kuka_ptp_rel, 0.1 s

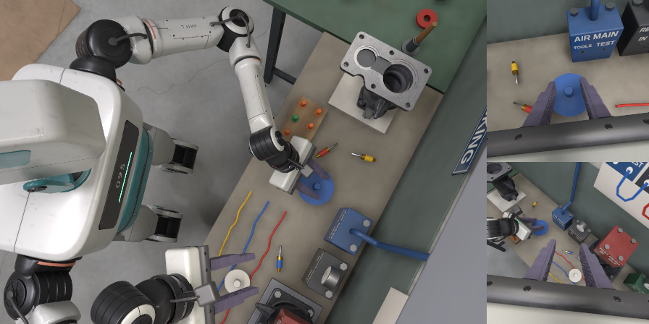R joints 114 41 -61 119 -85 102 62, 419 -120 408, 57 19 -80, 31 -95 0, 46. L joints 54 34 -64 110 -148 77 50, 566 90 68, 62 -18 -76, -28 -96 0, 46. Torso joints 336. Base. Camera 390 -13 1135, -3 11 -99, 98 21 0

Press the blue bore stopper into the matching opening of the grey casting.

L: PTP_REL {A1 -0.07, A2 -0.01, A3 -0.04, A4 -0.02, A5 -0.09, A6 -0.07, A7 0.03}
